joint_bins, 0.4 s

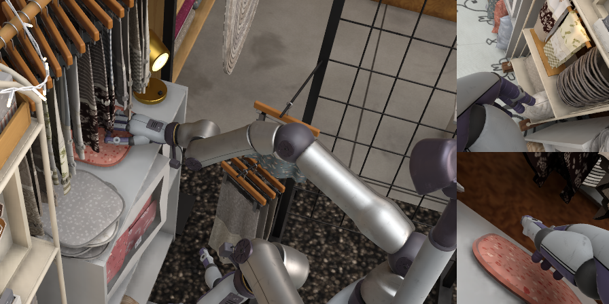R joints -2 69 66 -28 -25 1, 832 -132 4, 56 22 -80, 75 28 60, 0, tips 71 105 88, 27 98 126, 6 103 133, -16 96 127. L joints -30 -13 129 125 -61 -3, 336 209 256, 77 -30 -56, 11 -81 58, 106, tips 17 12 136, 28 -115 137, 6 -116 138, -18 -116 134. Camera -78 858 1547, 33 -57 -75, -80 -60 10

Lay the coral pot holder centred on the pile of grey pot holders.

128 130 127 128 127 127 0 128 128 128 128 128 128 128 128 128 128 128 128 128 128 128 128 128 128 255 128 128 128 128 128 128 128 128 128 128 128 128
